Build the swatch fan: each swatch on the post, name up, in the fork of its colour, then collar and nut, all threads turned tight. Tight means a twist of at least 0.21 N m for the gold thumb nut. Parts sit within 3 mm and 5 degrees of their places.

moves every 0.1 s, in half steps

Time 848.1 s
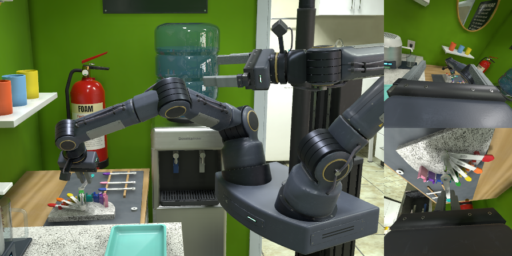C514 R414626580504581559400500507011e486552544 L510527489406507532529471591110e637520502

hold
hold
R502508502
R502516502
R502518502
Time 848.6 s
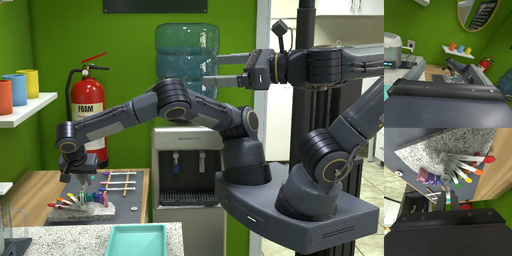C514 R414628580504581559400500507011e486553544 L510527489406507532529471591110e637520502

R502514500
R502510500502500500500
R500506500504500500500
R500502500514500499500
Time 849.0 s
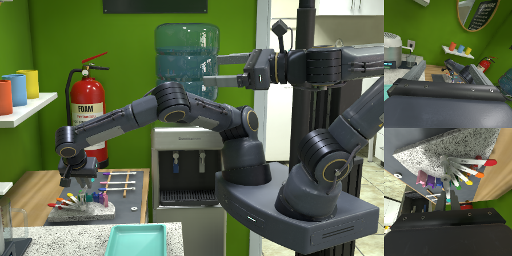C514 R414630579504579561400500507011e485555543 L510527489406507532529471591110e637520502

R500500500522500499500
R500504500520500499500
R500506502510500499500
R502506502
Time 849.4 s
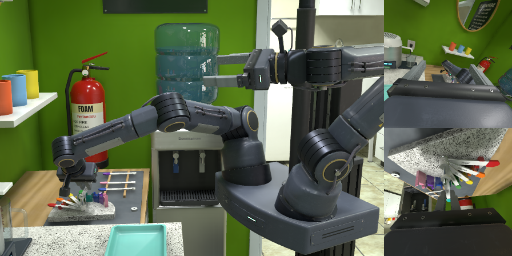C514 R414631579505571570400500507011e485561541 L510527489406507532529471591110e637520502

R504502502
R502500502
R498500502
R500500502
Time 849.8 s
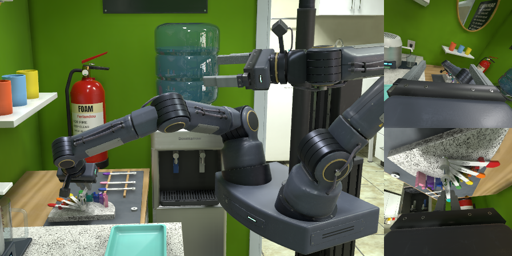C514 R414631579505572570400500507011e485562541 L510527489406507532529471591110e637520502

R504502502
R504504502
R500504502
hold
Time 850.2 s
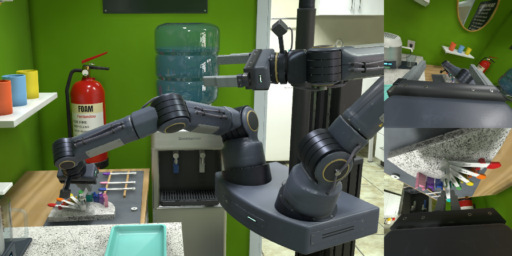C514 R415632579505572570400500507011e485562541 L510527489406507532529471591110e637520502

R500500502
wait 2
R502520502488500501500
R502536504478500501500
R500532504478500501500
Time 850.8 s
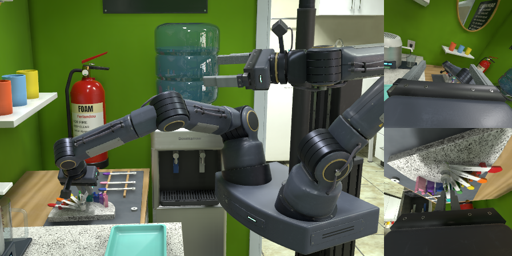C514 R415636579505577564400500507011e484561542 L510527489406507532529471591110e637520502

R500516502486500501510
R502504502494500500505
R502500502
hold
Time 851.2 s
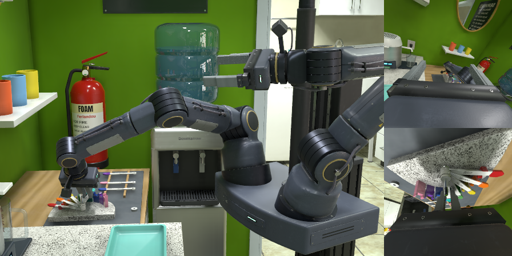C514 R415638580504580559400500507019e483559543 L510527489406507532529471591110e637520502

hold
hold
hold
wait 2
R500482502
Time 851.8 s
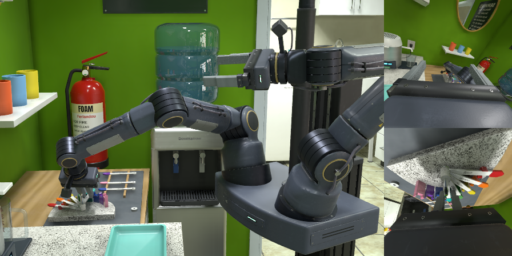C514 R415638580504580559400500507016e483559543 L510527489406507532529471591110e637520502

R502462506498498500506
R510440523498488500500
R519434543496472500500
R522450555494450500500
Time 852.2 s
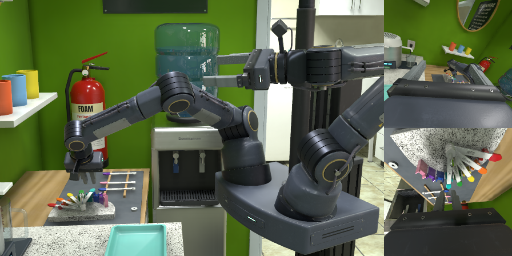C514 R416628584499581558400500497016e488548544 L510527489406507532529471591110e637520502

R522476557492430499500
R522492557492422499500
R522498557494420496500
R524502555494418494500
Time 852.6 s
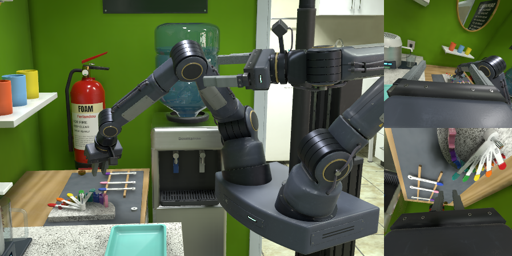C514 R421625596472585545416500446022e497528554 L510527489406507532529471591110e637520502

R525508552494418494500
R527514550494418494500
R527518548495420492500
R523516539495432492500
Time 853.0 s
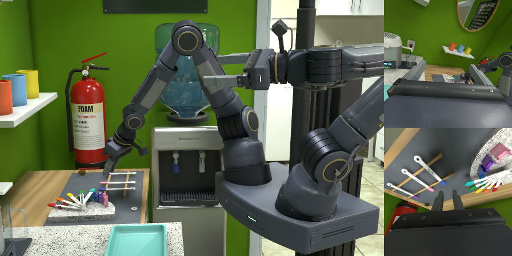C514 R427629607456588516466501406022e496513584 L510527489406507532529471591110e637520502

R518516531498446494500
R516518527498452496500
R518526527500456496500
R518540531500462496500
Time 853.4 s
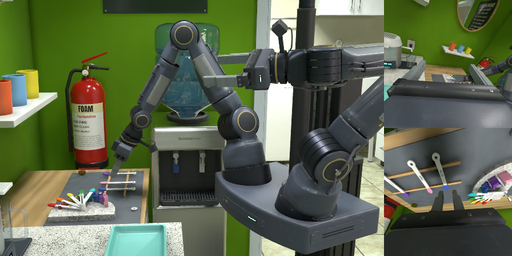C514 R430634613456590500500501400022e494512611 L510527490406507532529471591110e637520502

R516546525500474496500
R509536515498488498500
R506522504
hold
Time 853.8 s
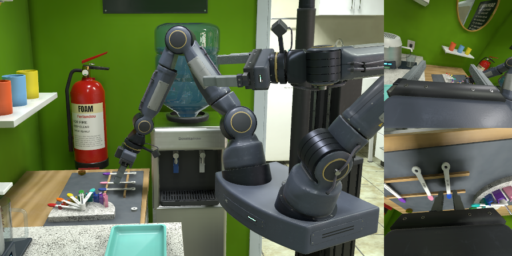C514 R431641615457590496509500400022e490517621 L510527490406507532529471591110e637520502

hold
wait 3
R500498498
hold
hold
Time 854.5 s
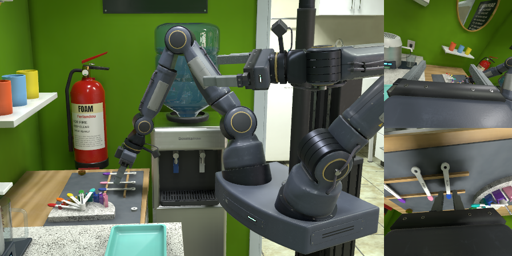C514 R431640615457590496509500400022e490517621 L510527490406507532529471591110e637520502

R502500500
hold
R502502500
R502514500
R502526500502500500500
R502528502
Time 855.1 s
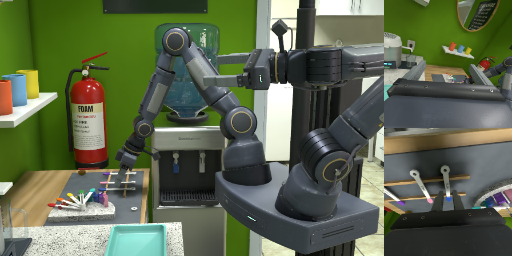C514 R432644615458590496509500400022e487519619 L510527490406507532529471591110e637520502

R500522500
R502514502
hold
hold
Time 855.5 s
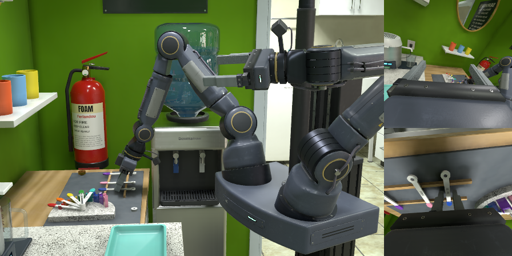C514 R432647615458590497509500400022e484521618 L510527490406507532529471591110e637520502

R500498500
R500498500500500502478
hold
hold
hold
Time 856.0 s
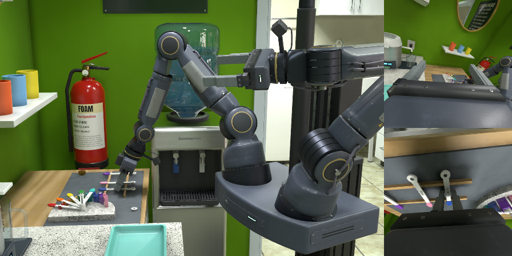C514 R431647615457590497509501400012e484521618 L510527490406507532529471591110e637520502

hold
hold
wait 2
R502482500
R500464498500504500500
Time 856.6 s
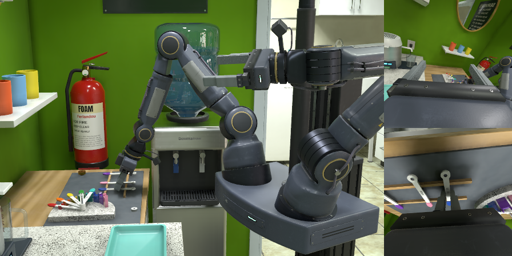C514 R432646615457590497509501400011e485520618 L510527490406507532529471591110e637520502

R497448492500520500500
R495444486500536498500
R491446481500548500500
R489456479500560500500
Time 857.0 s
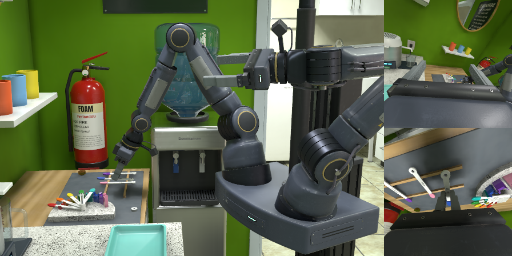C514 R430635613458590506487500401011e492513606 L510527490406507532529471591110e637520502

R488466477502568500500e517500365
R486468471502572500500e517514363
R488472467502576502500e516526367
R487476461500578502500e510538377
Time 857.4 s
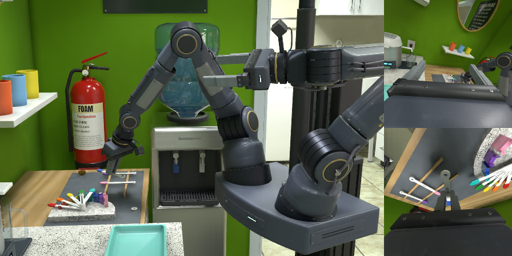C514 R428629607467590527439501421011e496515578 L510527489406507532529471591110e637520502

R487480461500578500500e503550392
R489484459500580500500e494558408
R489488457500580500500
R489490457500578500500
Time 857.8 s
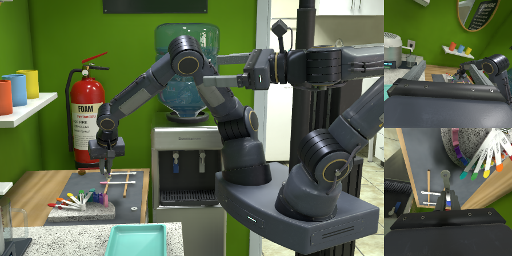C514 R425625598486590541405500468011e495527558 L510527489406507532529471591110e637520502

R491492456500578498500
R491494454500580498500
R489498451500574500500
R486502445500560500500
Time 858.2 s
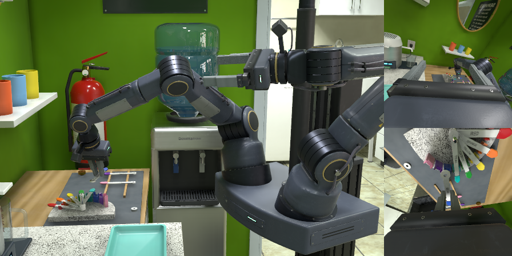C514 R422624587511590542403501523011e487540552 L510527489406507532529471591110e637520502

R485508447500540500500
R487512461498520500500
R493512478
R497506492
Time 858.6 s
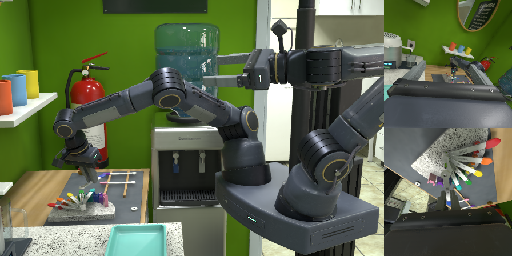C514 R420626579518590539409501541011e482547551 L510528489406507532529471591110e637520502

R500502500500500500500
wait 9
R502498502
hold
hold
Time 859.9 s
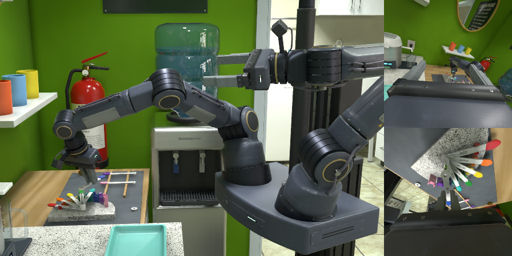C514 R420626578519590539409501541011e482547551 L510527489406507532529471591110e637520502

R500508502
R500516502
R502518502
R502512502
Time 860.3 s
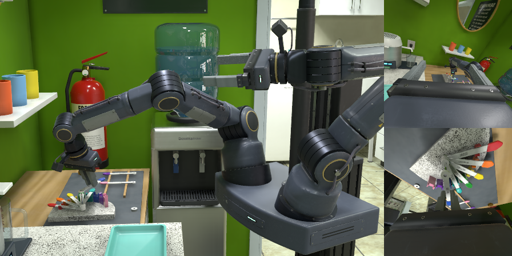C514 R419629579519590539409501541011e482548551 L510527489406507532529471591110e637520502

R502508502502500500500
R500506502504500500500
R500502500512500495500
R500500500519500491500
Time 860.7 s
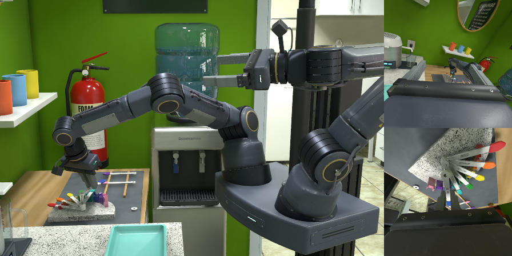C514 R419630579520588543409501541011e481551550 L510527489406507532529471591110e637520502

R500504500518500493500
R500506502510500495500
R502504502504500498500
R504504500
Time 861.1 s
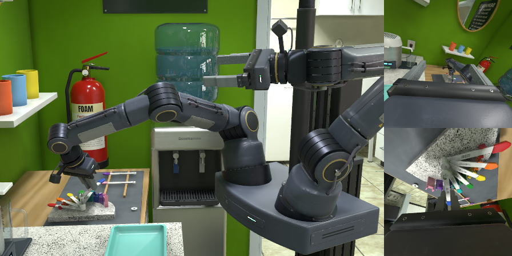C514 R419631578523583550409501541011e479556548 L510527489406507532529471591110e637520502

R502502500
R500502502
R500500502
R504500500
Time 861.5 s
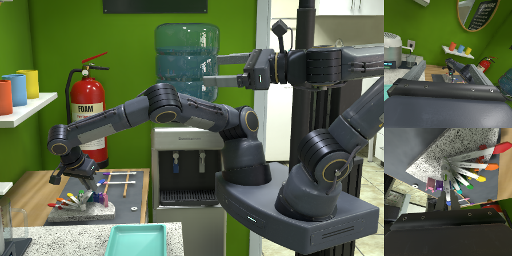C514 R419632578524583551409501541011e479557548 L510527489406507532529471591110e637520502

R504502500
R500504502
R500504502
hold
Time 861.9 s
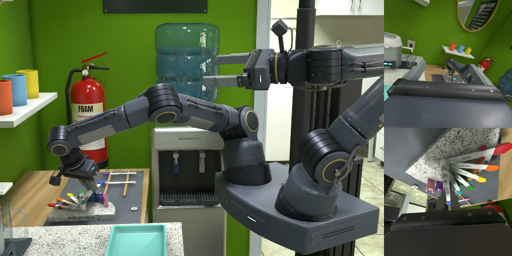C514 R419633578523583551409501541011e479557548 L510527489406507532529471591110e637520502

hold
hold
R502514502488500507500
R502528504479500509500
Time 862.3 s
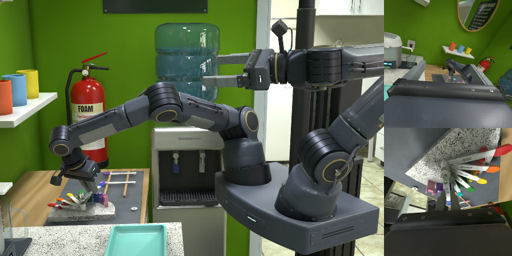C514 R420635578521586546409501541011e479556548 L510528489406507532529471591110e637520502

R502526504481500509500
R500514502488500505510
R500504502494500502505
hold
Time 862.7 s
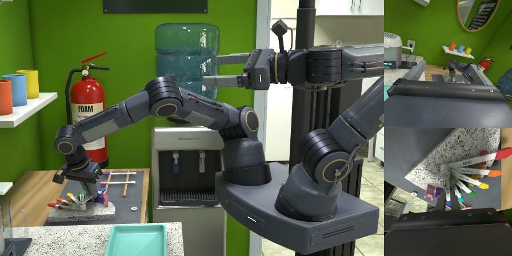C514 R419638579519590539409501541016e480553550 L510527489406507532529471591110e637520502

hold
hold
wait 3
R502482500
R502464506500500500506
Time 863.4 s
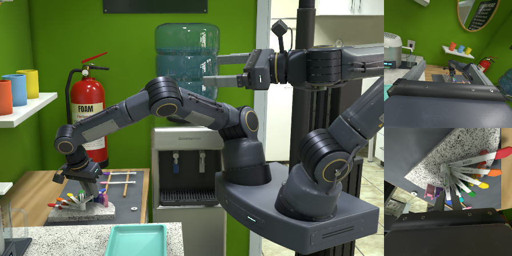C514 R419637579519590539409501541016e480552550 L510528489406507532529471591110e637520502

R504448534498494502500
R506448564496482502500
R505458586492458503500
R506476594488436503500
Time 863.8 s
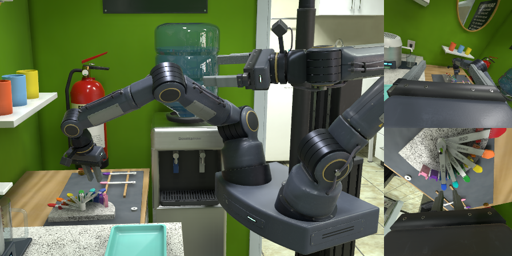C514 R420627589512591539404501527022e483541555 L510527489406507532529471591110e637520502

R506488594484426501500
R506494588484424499500
R506498588484422497500
R507500586484422497500
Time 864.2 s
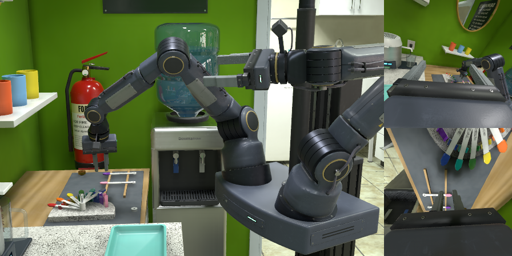C514 R421626608493596529404501473022e486524573 L510527489406507532529471591110e637520502

R507502586484422493500
R509504584485422491500
R511506585487422489500
R513510583489422489500
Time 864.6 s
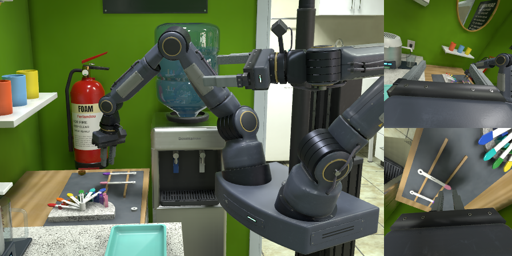C514 R423627626488599512434501425022e486517601 L510527490406507532529471591110e637520502

R513512583491422487500
R513516585493422486500e483522577
R516524587495424484500
R516532587497428484500
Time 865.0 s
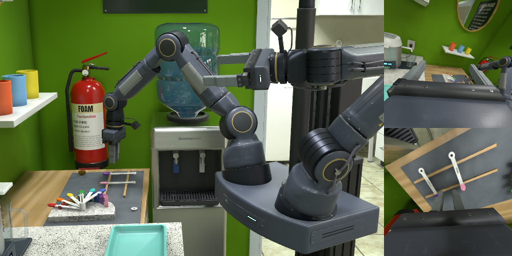C514 R425630642493600502477500403022e483522618 L510527490406507532529471591110e637520502

R513542573499450490500
R510546559500470494500
R506538534
R505528516
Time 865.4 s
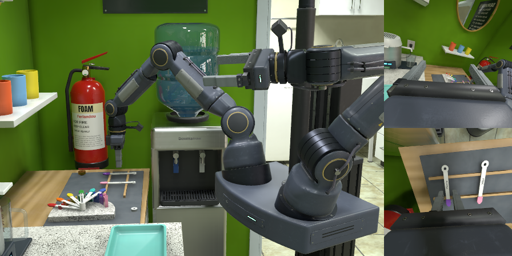C514 R427640656501600499509499400022e478530627 L510527490406507532529471591110e637520502

R502512504
R502504500
hold
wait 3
R502498498
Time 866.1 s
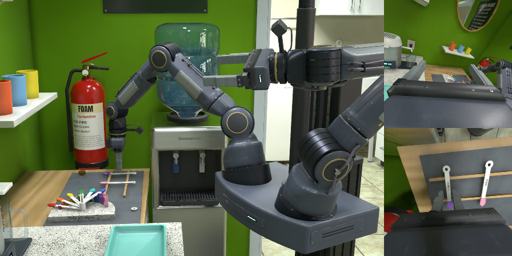C514 R427642657500600500509500400022e477531627 L510527490406507532529471591110e637520502

hold
R502498498
hold
hold
R502512500
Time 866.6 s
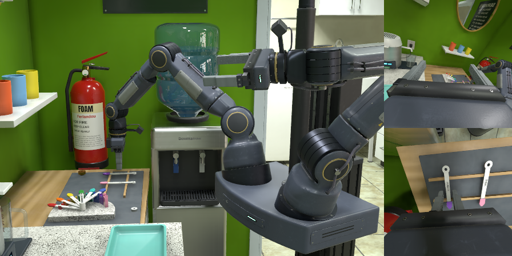C514 R427642657500600500509500400022e477530627 L510527490406507532529471591110e637520502

R504526500
R502528500
R502522500
R502512500
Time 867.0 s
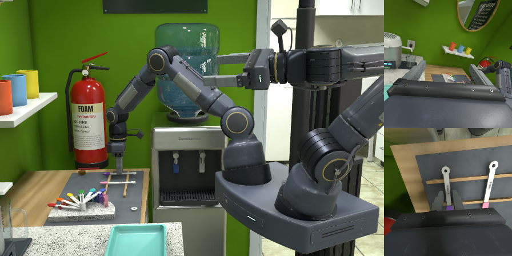C514 R427647657500600500509500400022e475533628 L510527490406507532529471591110e637520502

R502504500
hold
R502498500502498502478
hold
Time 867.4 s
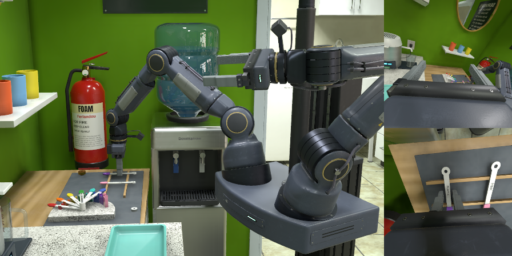C514 R428648657500600500509500400022e475534628 L510527490406507532529471591110e637520502

R502498500500500500500
hold
hold
hold
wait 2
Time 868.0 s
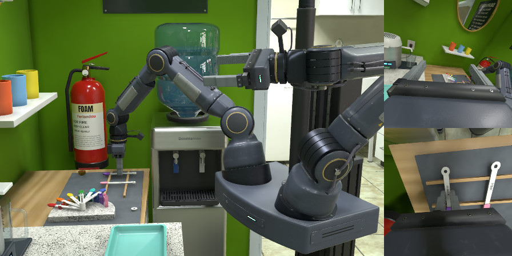C514 R428648657500600500509500400011e475534628 L510527490406507532529471591110e637520502

R502482498
R502462494500502500500
R498440472500514500500
R499432450500532500500
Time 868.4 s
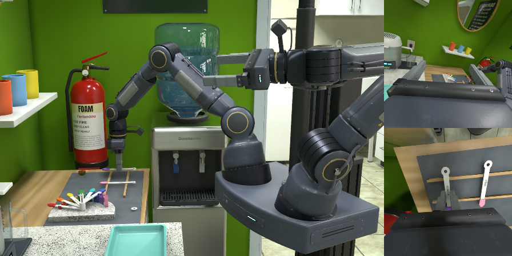C514 R427641654500600500505500400011e477529625 L510527490406507532529471591110e637520502

R498440434500552500500
R500454430500568500500
R497468426500576500500
R497476426500578500500
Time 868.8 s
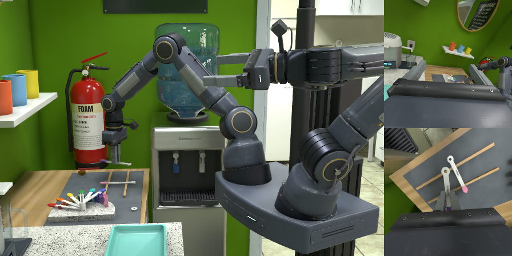C514 R427631642500600500467500406011e482522615 L510527490406507532529471591110e637520502

R497480426500576500500
R499482426498576500500
R499484424498576500500
R497486424500578500500
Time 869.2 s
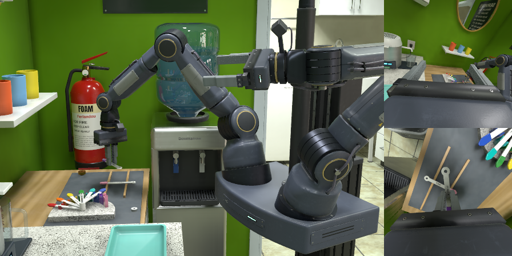C514 R426627624500600500418500443011e483519603 L510527490406507532529471591110e637520502

R497488424500578500500e506502430
R497490426500576500500
R497492424498576500500
R497494424498578500500
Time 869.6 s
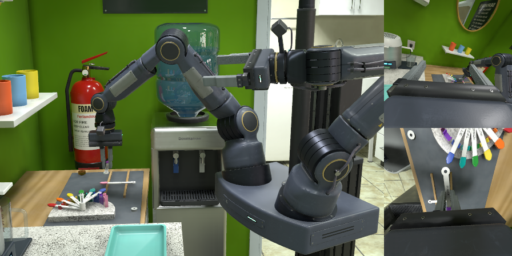C514 R425625608500600500400500495011e485520589 L510527489406507532529471591110e637520502

R497496424500578500500
R497496424500576500500
R497498418500576500500
R499500418500570500500
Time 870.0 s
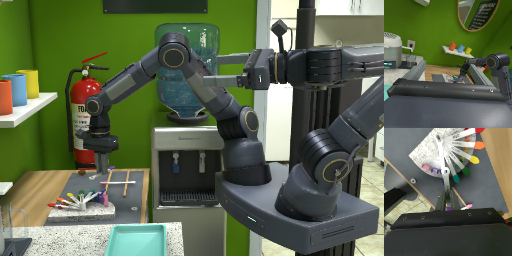C514 R424625592500600500413500548011e487523575 L510527489406507532529471591110e637520502

R497504418500552500500
R498506430500528500500
R499508452498512500500
R500510470
